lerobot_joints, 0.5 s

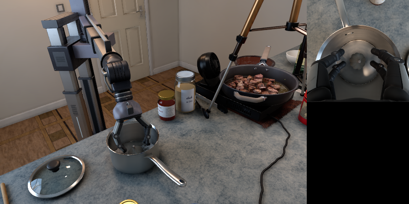R joints 60 228 264 0 -62 90, 587 -945 979, 23 -41 -88, -87 -50 0, 64, tips 18 -40 147, 18 40 146, -18 40 147, -18 -40 147. Torso joints 867. Camera 778 -1498 1475, -18 85 -50, 98 16 -7
{"j1.pos": 60.4, "j2.pos": 227.6, "j3.pos": 264.1, "j4.pos": -0.1, "j5.pos": -62.1, "j6.pos": 89.9, "grip.pos": 51, "thumb_x.pos": 18.4, "thumb_y.pos": -40.0, "thumb_z.pos": 146.7, "index_x.pos": 18.4, "index_y.pos": 39.9, "index_z.pos": 146.3, "middle_x.pos": -18.4, "middle_y.pos": 40.3, "middle_z.pos": 146.7, "ring_x.pos": -18.4, "ring_y.pos": -40.4, "ring_z.pos": 146.8, "t1.pos": 866.8}

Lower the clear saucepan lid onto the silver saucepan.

{"j1.pos": 60.4, "j2.pos": 228.8, "j3.pos": 265.2, "j4.pos": -0.1, "j5.pos": -62.8, "j6.pos": 90.0, "grip.pos": 51, "thumb_x.pos": 18.7, "thumb_y.pos": -39.7, "thumb_z.pos": 146.6, "index_x.pos": 18.4, "index_y.pos": 40.2, "index_z.pos": 146.4, "middle_x.pos": -18.4, "middle_y.pos": 41.4, "middle_z.pos": 146.7, "ring_x.pos": -18.4, "ring_y.pos": -41.1, "ring_z.pos": 146.7, "t1.pos": 925.1}
